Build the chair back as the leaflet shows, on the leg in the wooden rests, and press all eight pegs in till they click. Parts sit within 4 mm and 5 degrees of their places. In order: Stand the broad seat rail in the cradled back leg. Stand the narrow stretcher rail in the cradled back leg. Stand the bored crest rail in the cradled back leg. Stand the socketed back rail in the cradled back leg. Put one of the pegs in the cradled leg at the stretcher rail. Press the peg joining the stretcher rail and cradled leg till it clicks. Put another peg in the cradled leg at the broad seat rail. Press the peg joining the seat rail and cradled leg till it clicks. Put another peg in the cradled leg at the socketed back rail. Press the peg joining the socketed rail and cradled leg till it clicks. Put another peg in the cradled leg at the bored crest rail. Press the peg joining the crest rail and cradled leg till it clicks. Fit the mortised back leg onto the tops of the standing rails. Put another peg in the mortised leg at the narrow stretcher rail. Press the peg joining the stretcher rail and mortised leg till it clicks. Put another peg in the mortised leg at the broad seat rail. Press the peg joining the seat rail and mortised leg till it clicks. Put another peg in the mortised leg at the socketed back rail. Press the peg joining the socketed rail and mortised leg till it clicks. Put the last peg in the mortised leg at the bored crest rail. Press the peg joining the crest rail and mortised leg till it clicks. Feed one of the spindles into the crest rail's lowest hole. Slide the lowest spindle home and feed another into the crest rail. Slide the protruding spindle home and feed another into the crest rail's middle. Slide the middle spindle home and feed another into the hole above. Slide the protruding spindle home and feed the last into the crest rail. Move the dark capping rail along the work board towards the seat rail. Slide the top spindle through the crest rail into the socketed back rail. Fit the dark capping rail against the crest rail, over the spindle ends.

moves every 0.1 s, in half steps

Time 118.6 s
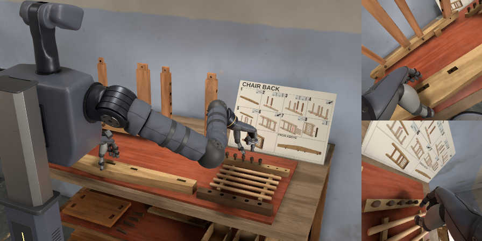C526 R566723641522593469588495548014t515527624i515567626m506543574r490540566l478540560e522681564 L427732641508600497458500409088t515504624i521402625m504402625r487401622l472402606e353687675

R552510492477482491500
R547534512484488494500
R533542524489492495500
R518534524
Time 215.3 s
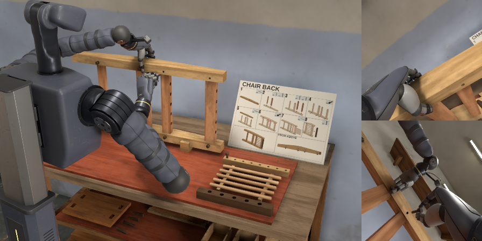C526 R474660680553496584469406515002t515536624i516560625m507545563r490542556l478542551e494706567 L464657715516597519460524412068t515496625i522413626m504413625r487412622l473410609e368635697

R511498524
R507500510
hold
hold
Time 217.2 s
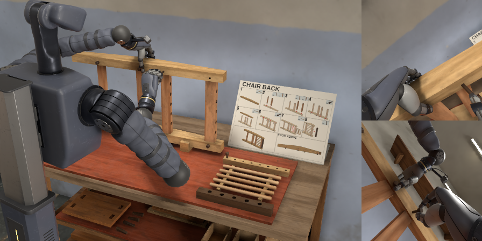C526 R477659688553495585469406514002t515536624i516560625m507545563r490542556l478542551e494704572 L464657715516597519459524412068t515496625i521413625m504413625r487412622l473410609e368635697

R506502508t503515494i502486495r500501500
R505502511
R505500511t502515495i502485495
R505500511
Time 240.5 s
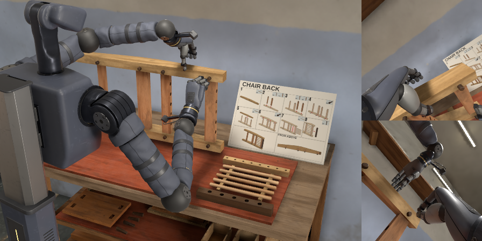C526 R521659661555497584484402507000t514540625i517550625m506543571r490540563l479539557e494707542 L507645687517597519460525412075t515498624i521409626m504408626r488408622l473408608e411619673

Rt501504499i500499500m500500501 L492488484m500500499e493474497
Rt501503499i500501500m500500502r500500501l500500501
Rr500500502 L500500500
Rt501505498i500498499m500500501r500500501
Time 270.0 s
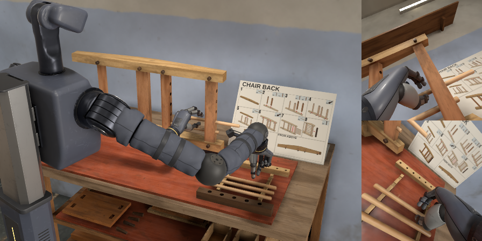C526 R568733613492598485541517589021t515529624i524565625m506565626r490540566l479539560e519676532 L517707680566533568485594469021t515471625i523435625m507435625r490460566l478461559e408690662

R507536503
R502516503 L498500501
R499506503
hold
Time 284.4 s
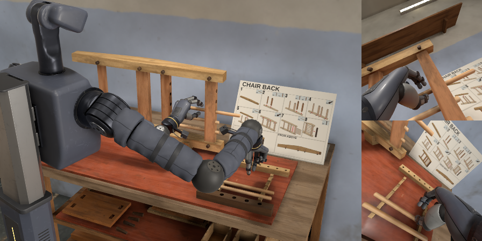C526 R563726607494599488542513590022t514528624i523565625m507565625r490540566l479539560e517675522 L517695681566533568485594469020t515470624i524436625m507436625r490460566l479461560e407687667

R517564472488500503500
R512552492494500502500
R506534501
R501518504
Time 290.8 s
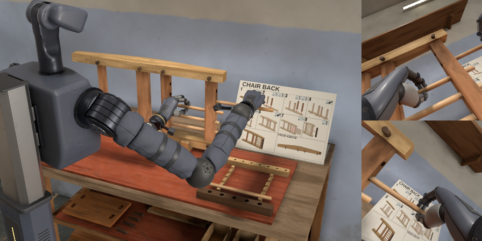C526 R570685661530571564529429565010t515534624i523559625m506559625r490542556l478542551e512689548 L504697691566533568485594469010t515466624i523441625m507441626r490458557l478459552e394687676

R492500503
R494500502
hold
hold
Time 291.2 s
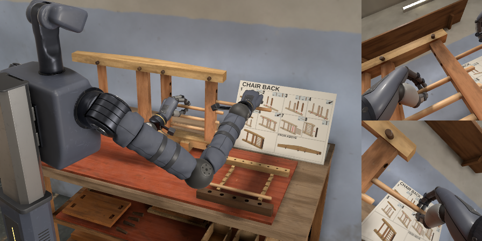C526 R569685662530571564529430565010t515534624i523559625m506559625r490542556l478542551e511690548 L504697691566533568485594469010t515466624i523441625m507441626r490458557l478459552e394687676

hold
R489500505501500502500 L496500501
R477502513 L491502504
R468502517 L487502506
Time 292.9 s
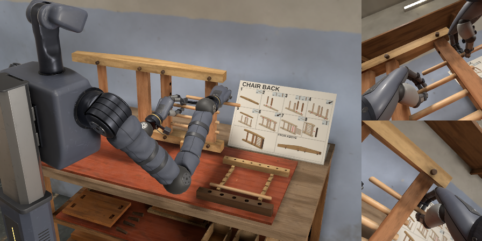C526 R540685675529571564530429564010t515534624i523559625m506559625r490542556l478542551e494704562 L500697693566533568485594469010t515466624i523441625m507441626r490458557l478459552e390688678

Rt501507498i499496499r500501500 Lt500495499i500503499r500499500
Rt500502500i500499500m500498500 Lt500498500i500501500m500501500
Rt500499500i500501500m500501500r500499500 Lt500501500i500499500m500499500r500501500
Rt500498500i500502500m500502500r500499500 Lt500502500i500498500m500498500r500501500
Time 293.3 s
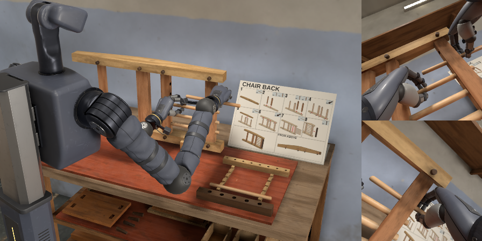C526 R540685675529571564530429564012t515533624i524560625m506560625r490542556l478542551e494704561 L500697693566533568485594469012t515467625i524440626m507440626r490458557l478459552e390688678

Rt500497500i500504500m500504500 Lt500503500i500496500m500496500
Rt500497500m500504500 Lt500504500i500496500m500496500
Rm500504500r500500501l500499501 Lt500503500m500496500r500500502l500500501
Rt500498500i500502500r500499502 Lr500501504
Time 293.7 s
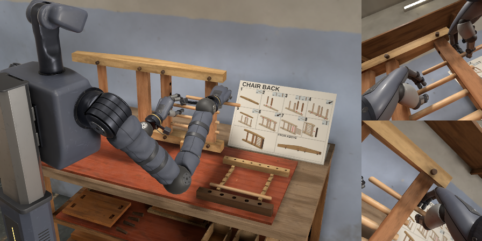C526 R540685675529571564530429564019t515530624i524564625m506564625r490541557l478541551e495704561 L500697693566533568485594469020t515470624i524436626m507436626r490459558l478459552e390688678

Rr500499506l501498505 Ll501502505
Rr500499504l501499504 Ll500501504
R501498497t500499500r500500503 L499498498r500500505l500501502
R499486484r500500502l501498503 L489494488l500500502
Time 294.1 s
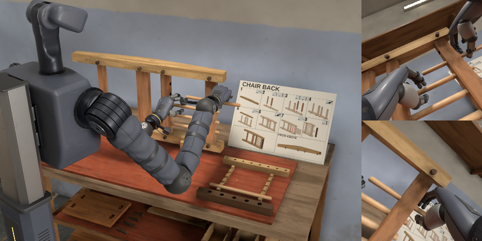C526 R540685675529571564530430564021t515529624i524565625m506565625r490540561l479540555e495704561 L500697693566533568485594469020t515471624i524435626m507435626r490460563l478460556e390688678

R500480467498500501500r500500502 L482488476502500499500r500500504e490498507
R505498446492500506500r500500502l500499503 L496478464507502496500r500500502
R516522430484500508500r500500502 L519468461512506492500l500500502
R525538421479500509500r500500502 L546466457515510490500
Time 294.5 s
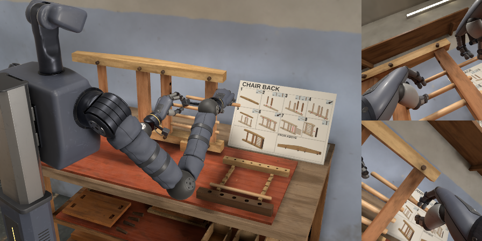C526 R542686662526577558533436570021t515529624i524565625m506565625r490540564l479538559e498703552 L501691685569526568488596475020t515471624i524435626m507435626r490460566l478460558e391687678

R525546419478500510500r500500502l500501501 L563466461518510491500
R523548420478500510500 L562470471518510491500l501500501e556482480
R523548420478500510500 L553474482513508491500
R522548421476500511500 L537486497508504494500
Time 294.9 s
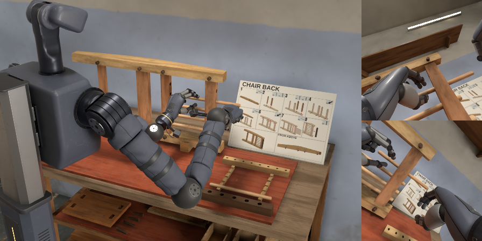C526 R547698643520587544537451579021t515529624i524565625m506565625r490540566l478539559e502699536 L514685679574514565494599487020t515471624i524435626m507435626r490460566l479460559e402684673

R523546420476500511500 L523496506503502498500
R523548420478500510500 L510502508
R525548421478500510500 L503500505
R525548421476500511500 L501500502
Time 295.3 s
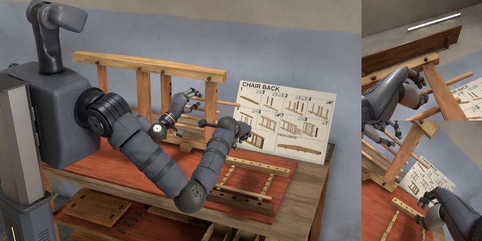C526 R552708625513595529540469586021t515529624i524565625m506565625r490540566l478539559e504693522 L517685681575513565494599487020t515471624i524435626m507435626r490460566l479460559e405684672

R525548419476500511500
R523550420476500511500e501476458
R525550421478500510500
R525550421478500510500
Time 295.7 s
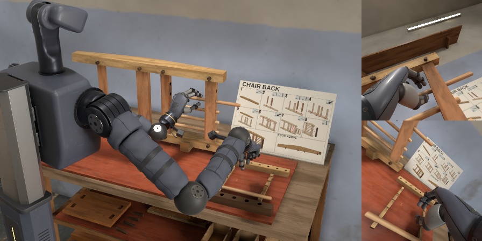C526 R557720606505599512542487590021t515529624i524565625m506565625r490540566l478539559e505687512 L517685681575513565494599487020t515471624i524435626m507435626r490460566l479460559e405684672

R523552427478500510500
R521560448483500507500
R516566473488500503500
R507554493
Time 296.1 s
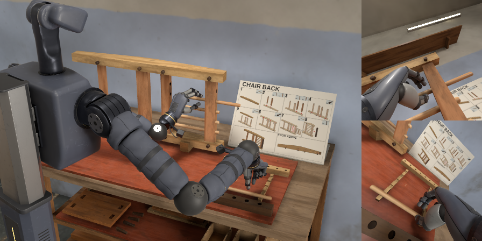C526 R561733596500600501543499591021t515529624i524565625m506565625r490540566l478539559e504685510 L517685681575513565494599487020t515471624i524435626m507435626r490460566l479460559e405684672

R504534502
R502516503
R499506503
R499502503500500500500
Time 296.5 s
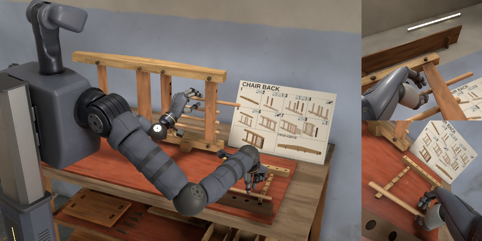C526 R561737597500600501543499590021t515529624i524565625m506565625r490540566l478539559e504687511 L517685681575513565494599487020t515471624i524435626m507435626r490460566l479460559e405684672

hold
hold
hold
R500510500 L505500504
R500520500 L508502509
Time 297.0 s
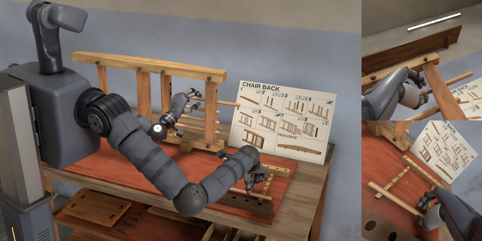C526 R561737597500600501543499590021t515529624i524565625m506565625r490540566l478539559e504688512 L517685681575513565494599487020t515471624i524435626m507435626r490460566l479460559e405684671

R500524500 L511502509
R500520500t500504500i500497500m500496500 L511502509
Ri500496500m500495500 L509500511
R500502500t500504500i500496500m500495500 L508500509
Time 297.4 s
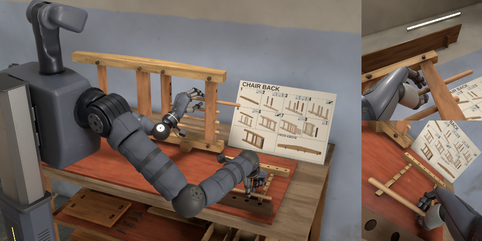C526 R561742597500600501543500590016t515531624i524563625m506562625r490540566l478539559e503689512 L519685683575513565494599487020t515471624i524435626m507435626r490460566l479460559e407683670

R500500500t500504500i500496500m500495500 L505500504
Rt500504500i500496500m500495500 L501500502
Rt500499500i500496500m500499500
Rt500503499i500499500m500498499 Lt500495500i500506500m500506500
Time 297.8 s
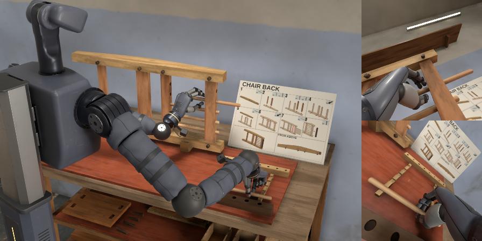C526 R561741597500600501543499590011t515532625i524559626m507559626r490540566l478539559e503689513 L520686684575513565494599487020t515471624i524435626m507435626r490460566l479460559e408683670

Rt501508498i499499499m499497498r500500498l500500499
Rt501513496i499497498m499495497r500500497l501500497 Lt500495500i500506500m500506500
Lt500495500i500505500m500505500
Ri500495499m500494498r500500497 Lt500497499i500502499m500502499
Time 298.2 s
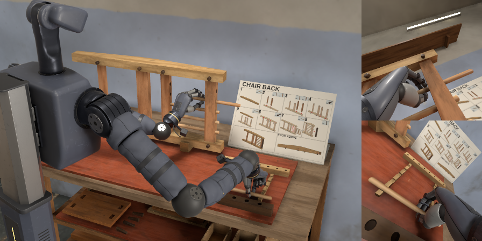C526 R561742597500600501543500590010t515534624i523559625m506559625r490540563l479539557e503689512 L520686684575513565494599487011t515467625i524441626m507441626r490460566l479460559e408683670

Rr500500497l501501498 Lt501493497i499504498m499503497r500500498l500500499
Rl501501498 Lt501488496i499505498m499505497r500500497l500500497
Ri499495498m500493497r500500497l500500498
Rl500500498 Li499506498r500500497
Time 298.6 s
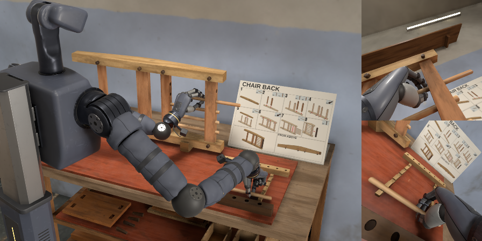C526 R561742597500600501543499590010t515534624i524559625m507559626r490540560l479540555e503689512 L520686684575513565494599487009t515466624i524441626m506442625r490460563l479460557e408683670

Rr500501497l500500498 Lr500500497l501499498
Ll501499498
Rl500501498 Lr500500497l501499498
Ll500500498
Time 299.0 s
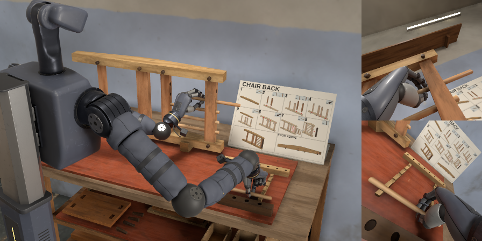C526 R561742597500600501543499590010t515534624i524559625m507558625r490541558l479540552e503689512 L520686684575513565494599487009t515466624i524442625m506442625r490460560l479459554e408683670

R500488500r499501499 L497500502r500499497l500500498
R500470500 L489500505
R499454503502500499500 L481500508r500499498l500499498
R498446508506500498500r500501499l500501499 L476500511
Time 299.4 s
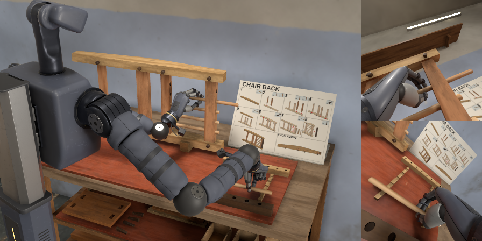C526 R561734597501600502543498590010t515534624i524559625m507558625r490542557l478541552e504687511 L517686685575513565494599487009t515466624i524442625m506442625r490459558l478459552e406683672

R502446518513500494500 L474500512
R506454527522500490500 L474500512r500499499
R507458536530500487500 L476500511e479494519
R508458541533500485500 L474500512
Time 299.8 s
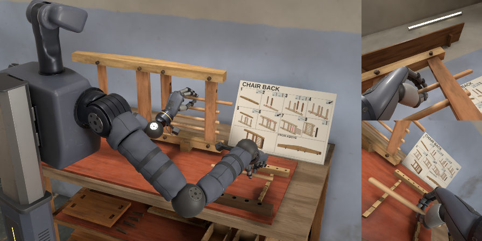C526 R563724605509598520542479588010t515534624i524559625m507558625r490542556l478542551e503687510 L512686687575513565494599487009t515466624i524442625m506442625r490458557l478458551e401683675

R509458542535500484500 L474498512r499499499l500500499
R508460541535500484500 L474500512
R508458541535500484500 L476500511
R509458542533500485500 L478500510
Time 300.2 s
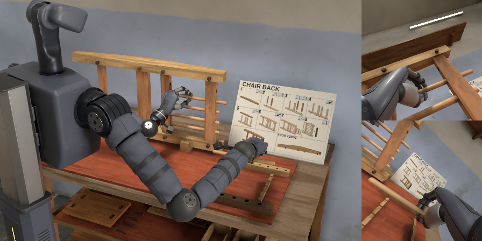C526 R565714615520587544537452579010t515534624i524558625m507558625r490542556l478542551e499693512 L507686690575513565494599487009t515466624i524442625m506442625r490458556l478458551e395683679

R509458542533500485500 L484500508
R509460542535500484500 L492500503
R509462542535500484500 L497500502
R509460542535502484500
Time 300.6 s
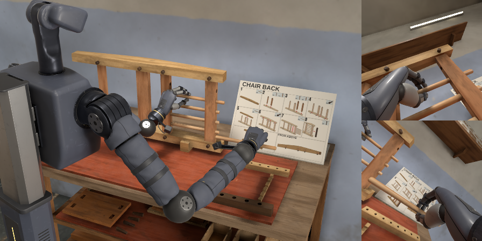C526 R568705625530570565530429564010t515534624i524558625m507558625r490542556l478542551e496698518 L505686691575513565494599487009t515466624i524442625m506442625r490458556l478458551e393683680

R509460542535502484500 L500500500
R510460544533500485500
R510462544532500483500
R508462545534500482500
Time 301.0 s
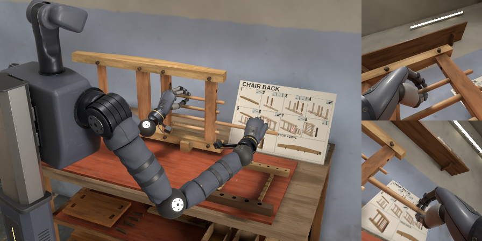C526 R570695635537548580521412543010t515534624i524558625m507558625r490542556l478542551e490708535 L505686691575513565494599487009t515466624i524442625m506442625r490458556l478458551e393683680

R508462545535500484500
R510462544533500485500
R511462546532500483500
R511462546534502482500
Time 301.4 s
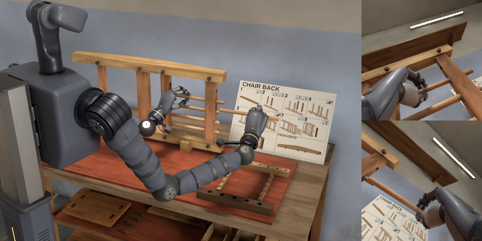C526 R573686645541520589509402518010t515534624i524558625m507558625r490542556l478542551e484710560 L505686691575513565494599487009t515466624i524442625m506442625r490458556l478458551e393683680

R511462546533502485500
R509462547533500485500
R509464542531500485500
R507470539526500488500
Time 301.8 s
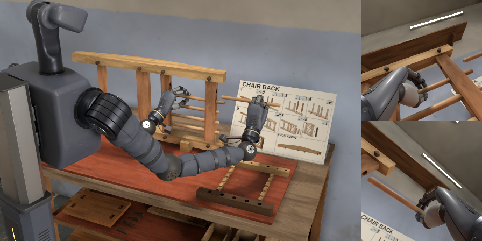C526 R575677655542493591498400494010t515534624i524558625m507558625r490542556l478542551e487702579 L505686691575513565494599487009t515466624i524442625m506442625r490458556l478458551e393683680

R498478530519500492500
R486488522509500496500
R482496512
hold
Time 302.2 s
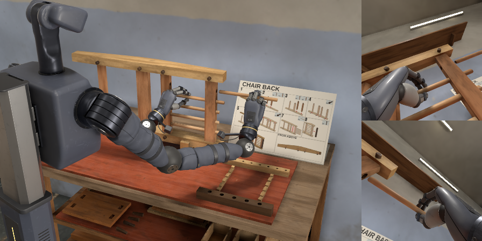C526 R572674659541486590495401487010t515534624i524558625m507558625r490542556l478542551e487699585 L505686691575513565494599487009t515466624i524442625m506442625r490458556l478458551e393683680

R496500501500500500500
R498500501
hold
hold
hold
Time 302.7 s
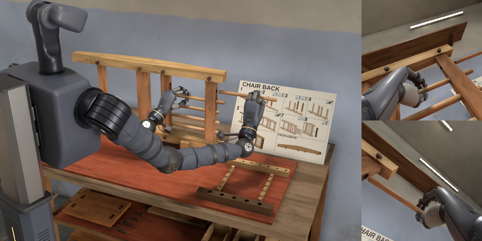C526 R572674660541486590495401487010t515534624i524558625m507558625r490542556l478542551e487699585 L505686691575513565494599487009t515466624i524442625m506442625r490458556l478458551e393683680

R495500503 L495500503
R491500508 L490500507
R491500508 L487500506
L484500506
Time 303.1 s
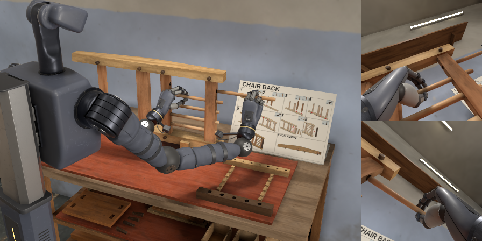C526 R571674661541486590495401487010t515534624i524558625m507558625r490542556l478542551e486699586 L503686692575513565494599487009t515466624i524441625m506442625r490458556l478458551e392683681

L484500508
R499500498 L484500508
L491500504
hold
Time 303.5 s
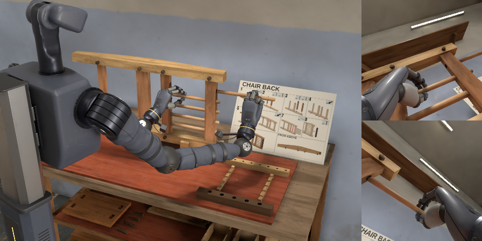C526 R571674661541486590495401487010t515534624i524558625m507558625r490542556l478542551e486699585 L500686693575513565494599487009t515466624i524441625m506442625r490458556l478458551e389683682

hold
R497500502 Lt499489497i498507498m500503499r500499500
R493498504
R492500506
R492500506
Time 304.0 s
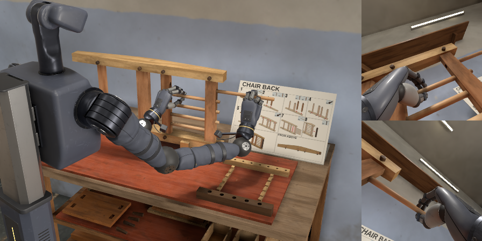C526 R570674661541486590495401487010t515534624i524558625m507558625r490542556l478542551e485700586 L500686693575513565494599487009t514465624i523441626m506442626r490457556l478458551e389683682

hold
hold
hold
R484500506
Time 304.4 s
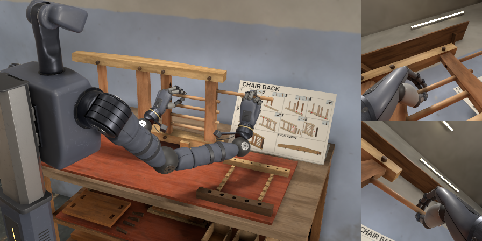C526 R569674662541486590495401487010t515534624i524558625m507558625r490542556l478542551e484700586 L500686693575513565494599487009t514465624i523441626m506442626r490457556l478458551e389683682

R472500512e479516494
R465500516e478520488
R462498515e478520488
R457500519e473518489
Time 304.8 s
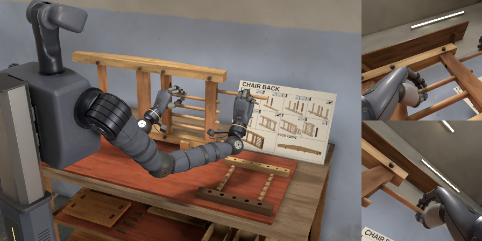C526 R562674665542487590495401487010t515534624i524558625m507558625r490542556l478542551e479704584 L500686693575513565494599487009t514465624i523441626m506441626r490457556l478458551e389683682

R454500521e473518489
R448500523e472518487
R443500526e473518484
R441500527e474518486
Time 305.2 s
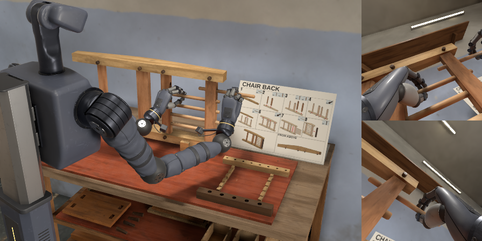C526 R551674670542487590495401487010t515534624i524558625m507558625r490542556l478542551e473708582 L500686693575513565494599487009t514465624i523441626m506441626r490457556l478458551e389683682

R443500526e477516487
R451500520502500499500e482512488
R465500516t502511497i499496499m499493497r500501500e489506491
R484500508
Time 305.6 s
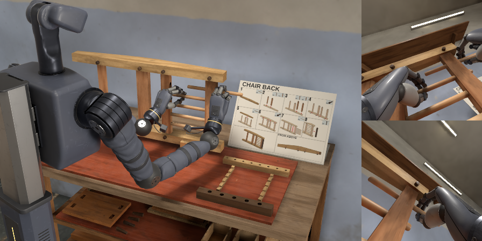C526 R540674675542486590495401487010t515534624i524558625m507558625r490543556l478542551e469710579 L500686693575513565494599487009t514465624i523441626m506441626r490457556l478458551e389683682

R494500502
hold
hold
Rt501508498i500497499m499495498 Lt501492497i500505498
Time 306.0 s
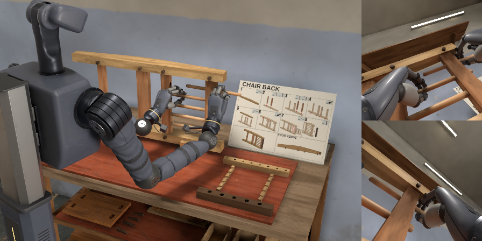C526 R540674675542486590495401487010t515534624i523559625m506558625r490543556l478542551e469711579 L500686693575513565494599487009t514465624i523441626m506441626r490457556l478458551e389683682

Rt500503499i500499499m500498499 Lt500497499i500502499m500501499
Rt500499500i500501500m500501500 Lt500501500i500499500m500499500
Rt500498500i500502500m500502500 Lt500502500i499498500m500497500
Rt500497500i500504500m500504500 Lt500503500i499496500m500496500
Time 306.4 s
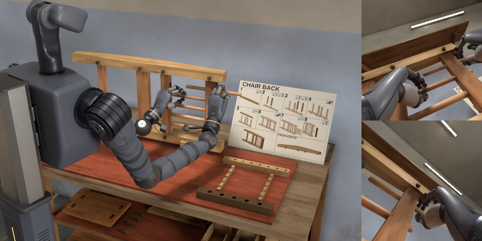C526 R540674675542486590494401487013t515532624i524560625m506560625r490543556l478542551e469711579 L500686693575513565494599487013t514467624i523440626m506440626r490457556l478458551e389683682

Rt500496500i500505500m500504500 Lt500504500i500496500m500495500
Rt500497500m500505500r500499501l500500501 Li500496500m500496500r500502503l500501504
Rr500498503l500499504 Li501498500r500503504l500501503
Rr500497505l501497504 Lt501501500r500502506l501502506
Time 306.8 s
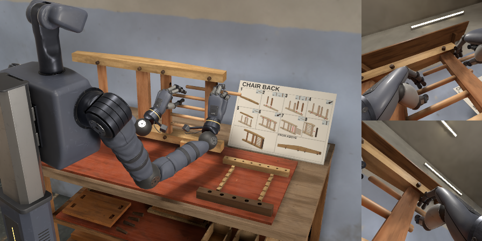C526 R540674675542486590495401487021t515529624i524564625m506565625r490542558l478541553e469711579 L500686693575513565494599487020t514471624i523436626m506435626r490459559l478459554e389683682

Ri500501500r500498506l500499504 Lr500501503l501501503
R499500496r500500504 L496498498r500500502
R497504478498500501500r500500504l500500502e501512473 L484496487r500500502l500500502e490496507
R493508457496498501500t500496500i500504500m500504500r500500502 L475494473502500499500
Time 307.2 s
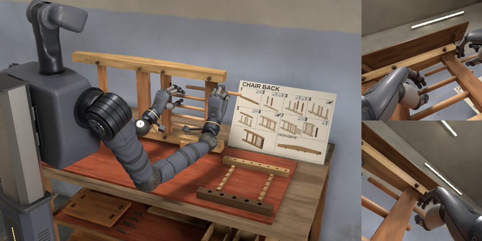C526 R539675672542487590495401488022t515528624i524565625m506565625r490540564l478540556e469712577 L498685692575513565494599487021t515471624i524436626m506435626r490460563l478461557e388683683

R496514443486492504500t500488500i500512500m500512500r500500502l501500502e499524433 L496486462511500495500r500500502
R503522436477488508500t500489500m500511500r500500502 L526480459522500490500r500500502l501500502
R509528434471486510500l500500502 L551474461529500486500r500500502
R508530437469484511500i500502500 L562476466532500486500r500500502
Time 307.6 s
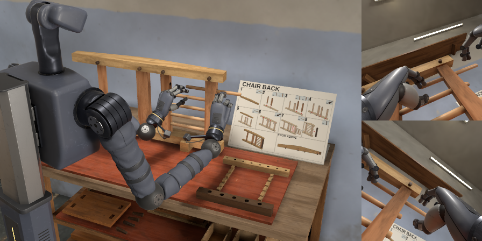C526 R540681658533506594502400506044t515517624i524577625m506577625r490540566l478540558e472716557 L505680683575495566502600505021t515471624i524436626m506435626r490460565l479461559e394683679

R507528438469484511500 L561476472530500487500
R503528440467484512500 L553478479526500488500
R503528440467484512500l501500501 L540484495514500493500
R506528441469484511500 L527492508506500498500
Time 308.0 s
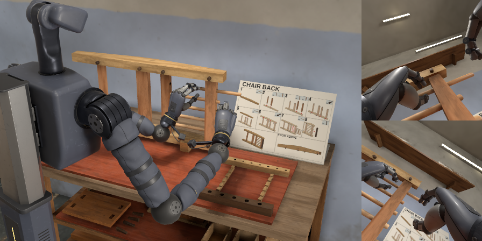C526 R540688645520532592508405531045t515517624i524577625m506577625r490540566l479539559e486709530 L515675680574480564509598520021t515471624i524436626m506435626r490460566l479461559e408682671

R506528441469482511500 L514496510
R506528441467482512500 L505498504
R506528441467484512500
R506528441469484511500
